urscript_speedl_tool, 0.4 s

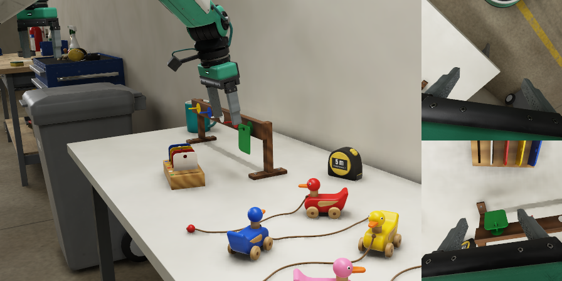R 23 235 1177, 15 99 7, -40 0 92, 89. L -471 94 1473, 0 100 0, -86 0 51, 110. Camera 383, -1 24 97, 100 5 0

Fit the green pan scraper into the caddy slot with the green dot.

speedl(in_tool([-0.052, 0.004, 0.069, 0.00, -0.02, 0.00]), a=5) # right
rq_move(83) # right
speedl(in_tool([0.000, 0.000, 0.000, 0.00, 0.00, 0.00]), a=5) # left
rq_move(0) # left
